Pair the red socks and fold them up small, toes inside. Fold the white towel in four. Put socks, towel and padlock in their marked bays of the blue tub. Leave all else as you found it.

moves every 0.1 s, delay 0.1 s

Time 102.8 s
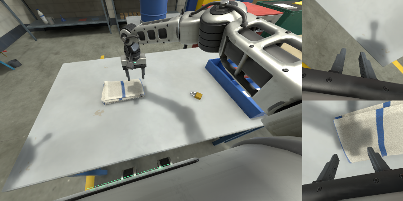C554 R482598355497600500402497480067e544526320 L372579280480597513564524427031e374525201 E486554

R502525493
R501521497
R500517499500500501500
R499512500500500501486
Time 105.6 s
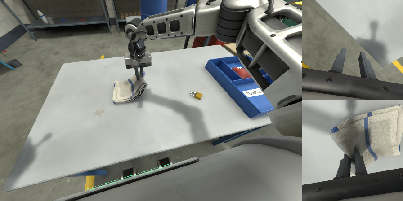C554 R488588350499600500402499481011e552517320 L372579280480597513564524427031e374524201 E486554

R534456495501501495500
R539461494500501496500
R544468494500501496500
R548476494501501496500e538484486
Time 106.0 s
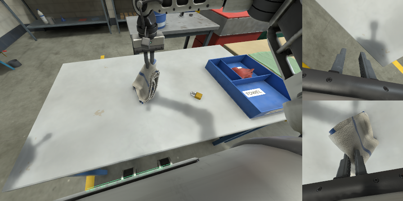C554 R502570348505600501402505482011e565506317 L372580280480597513564524427031e374524201 E486554

R552485493501501496500
R555491493500501497500
R556496493500501497500
R555499493
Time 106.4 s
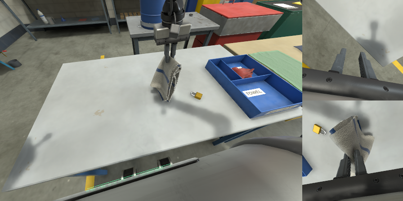C554 R524562345509600502402509483011e583502310 L372579280480597513564524427031e374524201 E486554

R555500492500501497500
R555499492500502497500
R555498493e536509472
R555499493501501497500
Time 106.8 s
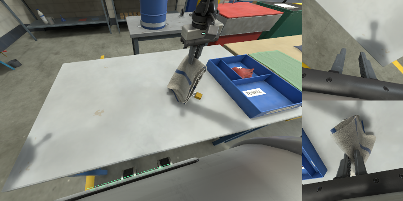C554 R547561342511599503402512485011e601506300 L372579280480597513564524427031e374524201 E486554

R555499492
R555499492500501497500
R555499493500501497500
R555499493501501497500
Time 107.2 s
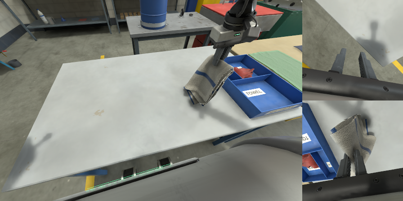C554 R571561338514599503402514486011e615513287 L372579280480597513564524427031e374524201 E486554

R555498493501501497500
R556499492500501497500
R555500493500501497500
R554501494501501497500
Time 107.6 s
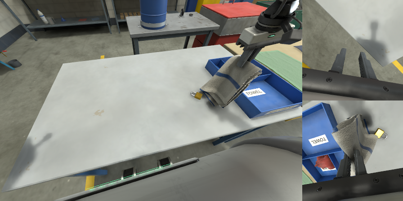C554 R597561334517599503402517487011e625525271 L372579280480597513564524427031e374524201 E486554

R553504497501501497500
R551508500
R548512503
R545515505
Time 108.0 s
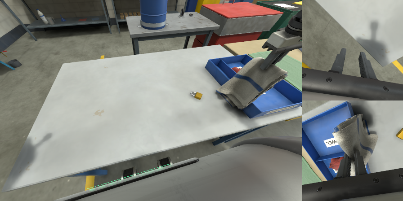C554 R619563333519598504403519488011e627531264 L372579280480597513564524427031e374524201 E486554

R543518507e500506496
R541519509e499503500
R539520509501501498500e499501503
R538521509
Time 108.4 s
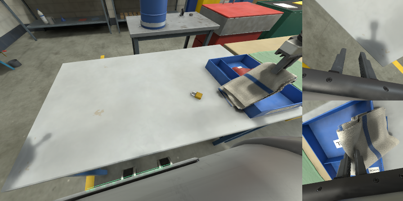C554 R635570336519598504403519488011e627532263 L372579280480597513564524427031e374524201 E486554

R535524508
R531526507
R527528506501500498500
R524528506501500497500
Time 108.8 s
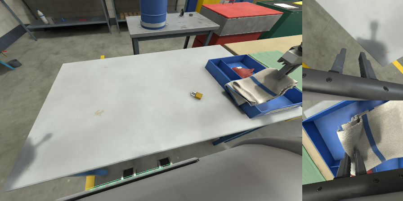C554 R652582339520598504403520489011e626530266 L372579280480597513564524427031e374524201 E486554

R522528506
R520528505501500498500
R518527504
R516526503
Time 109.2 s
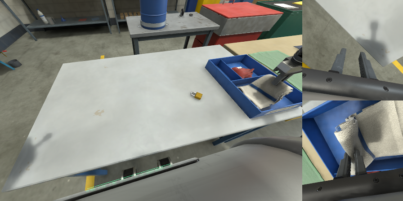C554 R660592341522597505403523488011e625528270 L372579280480597513564524427031e374524201 E486554

R514523503e494503516 Le499500500
R512521503e494507514 Le499500500
R509519503
R507515502
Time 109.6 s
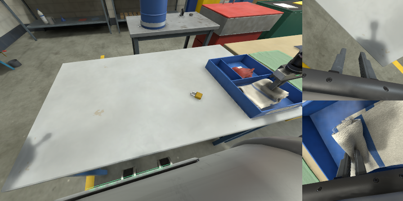C554 R667603342523597505403523488011e621529279 L372579280480597513564524427031e374524201 E486554

R505509501
hold
hold
hold
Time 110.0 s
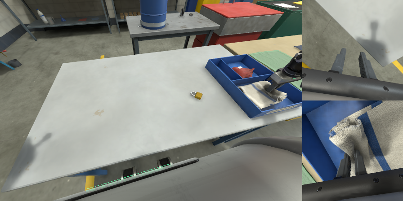C554 R668606343523597505403523488011e621530281 L372579280480597513564524427031e374524201 E486554

R501500500500501499510
R502499500500500499530
R503496501
R504492501
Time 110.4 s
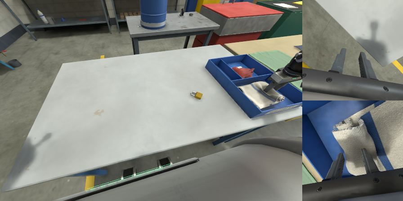C554 R669606342523597505404524488041e620530281 L372579280480597513564524427031e374524201 E486554

R503483501
R500473500
R492462499
R484456497500500500503
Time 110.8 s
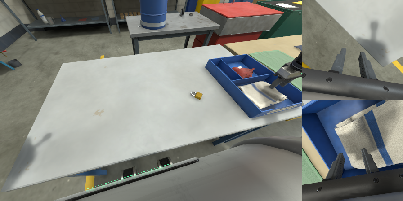C554 R669597343523597505404524488041e621528279 L372579280480597513564524427031e374524201 E486554

R475456496499499501500
R466460495498496502500
R456472495497491504500
R449485496496488507506
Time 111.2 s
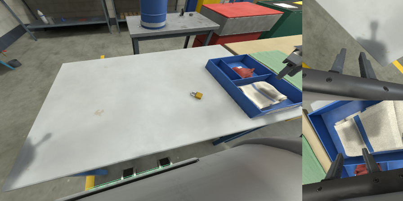C554 R657579341521598505404522484044e625528270 L372579280480597513564524427031e374524201 E486554

R445496497495485508500
R443502497495484508500
R443506497495484508500
R443508497496484508504
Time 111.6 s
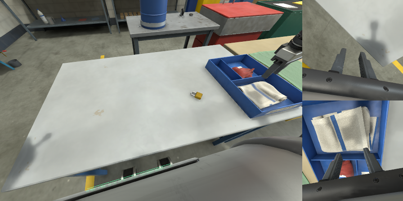C554 R634577340511599503408511463050e626529266 L372579280480597513564524427031e374524201 E486554

R443511498497484507500
R443513497498485505500
R444515497499486504500
R446517498499487503500
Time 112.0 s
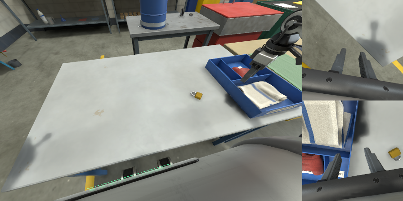C554 R608583339502600501419502441054e625528269 L372579280480597513564524427031e374524201 E486554

R448519498499487502500
R448519498500488501500e491493519
R448519498500488501500e489492523
R449520499500488501500e487491526
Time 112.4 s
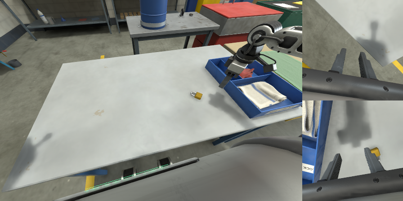C554 R588590338501600500430501429054e623527274 L372579280480597513564524427031e374524201 E486554

R452520499500489501500
R456517498500490501500
R466513498500492500500
R477509499500494500500
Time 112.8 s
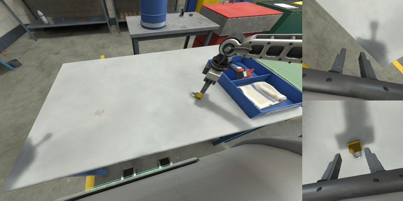C554 R567599338500600500443500418054e616524288 L372579280480597513564524427031e374524201 E486554

R488505500
hold
hold
hold
hold
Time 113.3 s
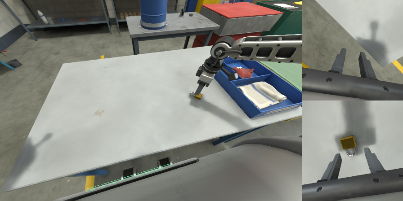C554 R564600338500600500445500416054e614524290 L372579280480597513564524427031e374524201 E486554

R504507500
R507515500
R508523500
R507525500
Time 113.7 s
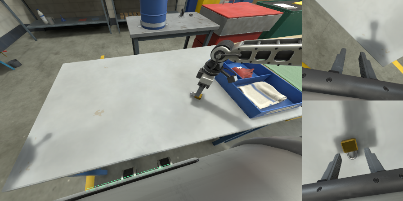C554 R566605338500600500445500416054e615526290 L372579280480597513564524427031e374524201 E486554

R505522500
R502517500
R500509501
hold
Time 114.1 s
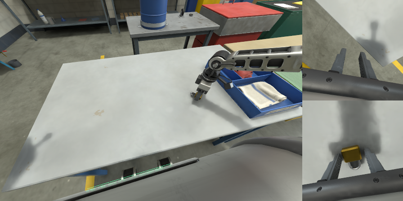C554 R568613338500600500445500416054e614527291 L372579280480597513564524427031e374524201 E486554

hold
R500500500500500500467
hold
hold
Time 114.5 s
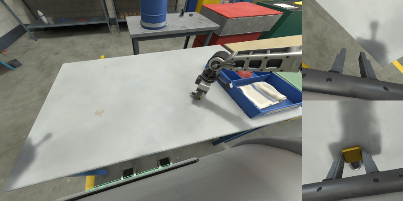C554 R568613338500600500445500416040e614528291 L372579280480597513564524427031e374524201 E486554

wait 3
R500491500
R500481500
R500467501e506489491
R503458502500498500500
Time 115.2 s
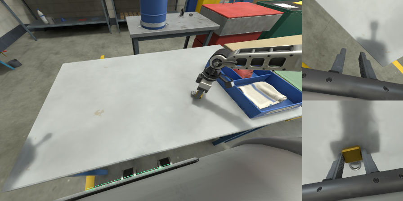C554 R568609338500600500445500416040e615527290 L372579280480597513564524427031e374524201 E486554

R514458509500494500500
R526466516501489500500
R535480523501486500500
R540492527501484499500
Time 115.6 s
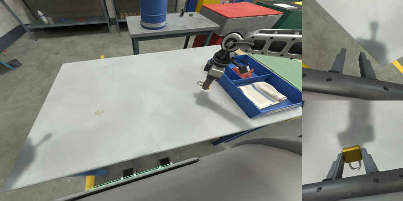C554 R573593342500600501452501412040e618523286 L372579280480597513564524427031e374524201 E486554

R542499529501482498500
R542501529502482498500
R542501528502482499500
R543500528501482499500e492497512
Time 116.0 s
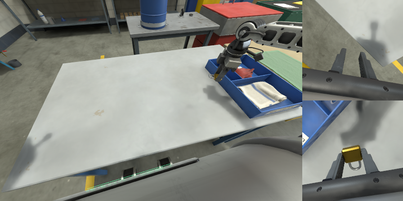C554 R591591353501600502475502403040e617524286 L372579280480597513564524427031e374524201 E486554

R543500528501482498500
R541499529502482498500
R540500527502483498500
R537500525501484498500
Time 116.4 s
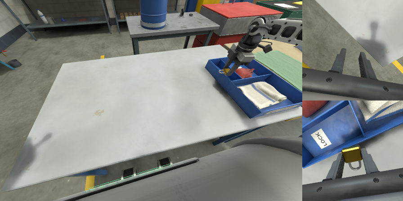C554 R611591366501600504504504400040e612524294 L372579280480597514564524427031e374524201 E486554

R528500519501487499500
R518500513501492499500
R509499506501496499500
R503499502
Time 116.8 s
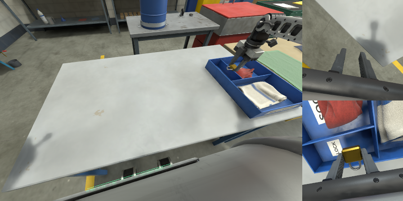C554 R621591373502600506519505402040e606526300 L372579280480597513564524427031e374524201 E486554

hold
hold
R499508500
R499518500
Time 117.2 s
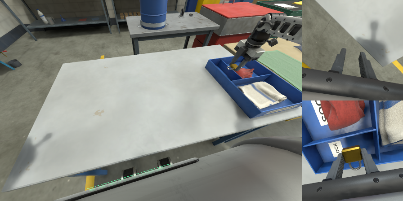C554 R622591374502600506521506402040e606526300 L372579280480597513564524427031e374524201 E486554

R500527500
R500532500
R500531500
R500526500
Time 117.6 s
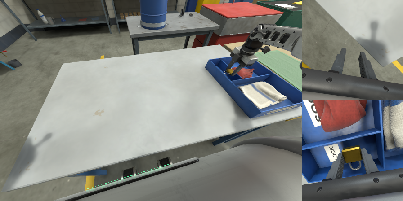C554 R622602373502600506520505402040e604531302 L372579280480597513564524427031e374524201 E486554

R500519500
R500514500
R499507500
hold
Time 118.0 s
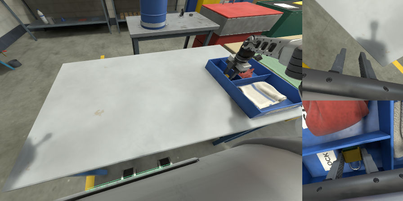C554 R622611374502600506521505402040e601536304 L372579280480597513564524427031e374524201 E486554

hold
hold
R501501500500500500519
hold
hold
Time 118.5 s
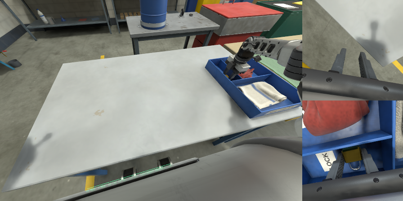C554 R622611373502600506521505402056e602536304 L372579280480597513564524427031e374524201 E486554

hold
R500495500
R500486500
R500473500
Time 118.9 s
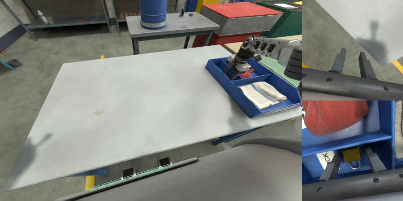C554 R622609373502600506521505402059e602535303 L372579280480597513564524427031e374524201 E486554

R500460500
R499451496
R497448490e517472484
R495452480
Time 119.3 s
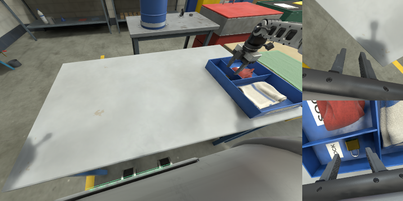C554 R622593372502600506521506402059e606528300 L372579280480597513564524427031e374524201 E486554

R492458470
R491463462
R490465459
R489467459
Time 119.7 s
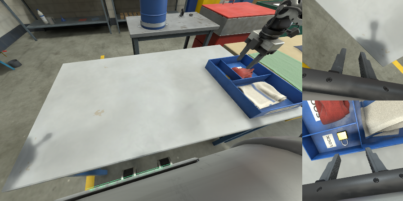C554 R618575359502600507521506402059e617521286 L372579280480597513564524427031e374524201 E486554

R489469460
R492475466
R494482475
R496489486
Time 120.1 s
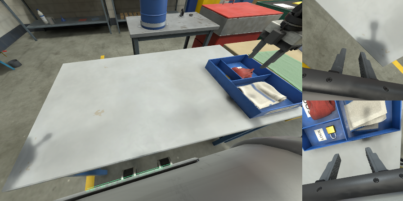C554 R614563344502600507521506402059e624525272 L372579280480597513564524427031e374524201 E486554

R498495494
hold
hold
hold
R502503499500503500500
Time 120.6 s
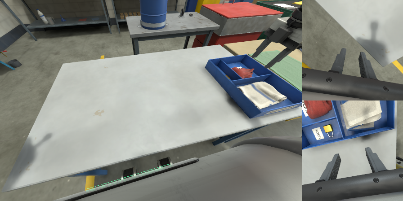C554 R613561341502600506520505402059e625526270 L372579280480597513564524427031e374524201 E486554

R504505497500507500500
R507509495499511501500
R508511494499515501500
R510513493500517501500
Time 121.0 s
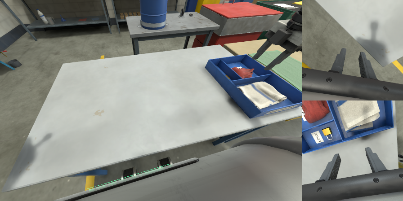C554 R615563340502600505512505401059e625527269 L372579280480597513564524427031e374524201 E486554

R511513492500518501500
R511513492500518501500
R510513492500518501497
R510513492499518501500
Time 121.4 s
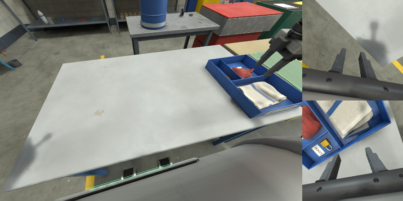C554 R620569337502600505482505402059e627530263 L372579280480597513564524427031e374524201 E486554

R511513492499519501500
R511513492500519501500
R511514491500518501500
R510514492500518501500e501508491
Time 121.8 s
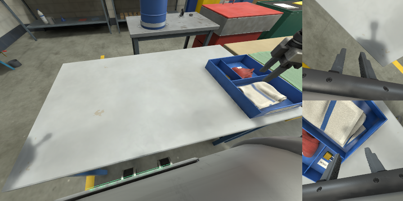C554 R624574334501600503459504409056e627532261 L372579280480597513564524427031e374524201 E486554

R510513492500518501500e501508492
R510513492499518501500e500508493
R511513492499518501500e500506494
R511513493500518500500e501503493
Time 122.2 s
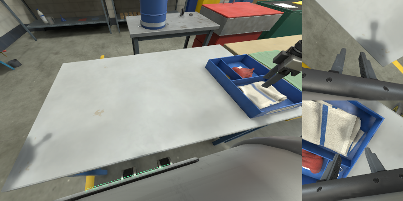C554 R628580330501600502436502423056e628535257 L372579280480597514564524427031e374524201 E486554

R511514492499518500500e501503492
R510513492499518501500e500506494
R510512492500518501497e500505493
R510514492500518500500
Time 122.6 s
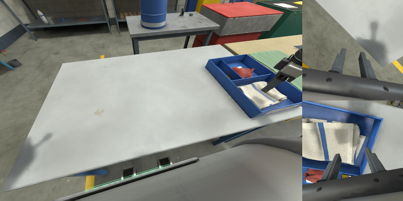C554 R633586326500600501416501446053e628537253 L372579280480597514564524427031e374524201 E486554

R511514492499518500500
R510512492499518500500
R509512493500516500500
R507509494500512500500
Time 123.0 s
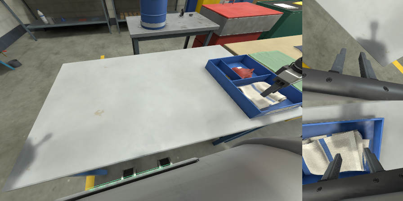C554 R638592323500600500405500470053e628538251 L372580280480597513564524427031e374524201 E486554

R505506496500508500500
R503503498500504500500
hold
R500500500
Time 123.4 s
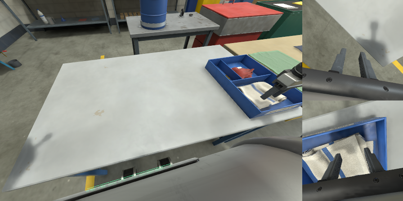C554 R639594321500600500402500480053e628539250 L372580280480597513564524427031e374524201 E486554

hold
R500501500
R500506498500500499500
R500513495500500498500e499507493
R500521491501500496500e499509489
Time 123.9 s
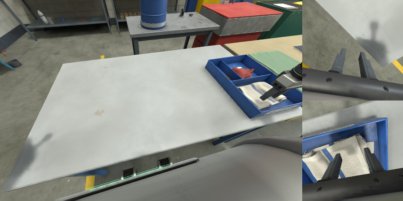C554 R640597320502600500402502480053e628540249 L372580280480597513564524427031e374524201 E486554

R500526490501500496500
R500527492501500497500
R500523496501500498500
R499518499
